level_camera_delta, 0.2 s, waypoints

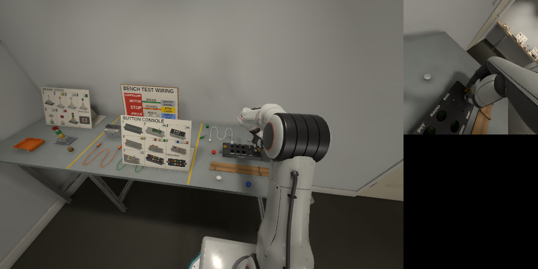R 365 652 611, 2 100 0, 100 -2 4, 6, tips 17 46 177, 25 83 178, 10 64 98, -14 59 89, -31 57 80. Base. Head 8 41. Camera 1578, 0 66 75, 100 0 0

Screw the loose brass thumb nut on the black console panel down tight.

R500499500500500500494t508513497i499490497m500500499r500500500l500500500 B500500500 E499500
